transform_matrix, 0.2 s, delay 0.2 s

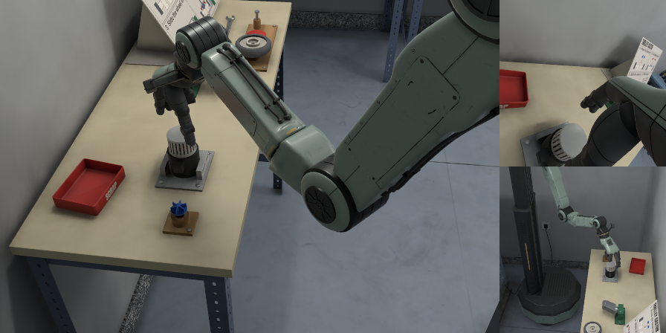R 527 -430 976, 0 0 -100, 59 -81 0, 109, tips 20 -8 149, 30 119 151, 8 122 150, -13 48 80. Camera 253 468 1657, 10 -74 -66, -99 -11 -3
matrix: 0.807 0.590 0.001 0.527 0.590 -0.807 0.000 -0.430 0.001 0.001 -1.000 0.976; gripper: 0.109; thumb: 0.020 -0.008 0.149; index: 0.030 0.119 0.151; middle: 0.008 0.122 0.150; ring: -0.013 0.048 0.080

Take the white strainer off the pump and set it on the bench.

matrix: 0.807 0.591 0.001 0.524 0.591 -0.807 0.000 -0.434 0.001 0.000 -1.000 0.942; gripper: 0.081; thumb: 0.020 0.009 0.149; index: 0.031 0.108 0.150; middle: 0.008 0.105 0.150; ring: -0.013 0.048 0.081
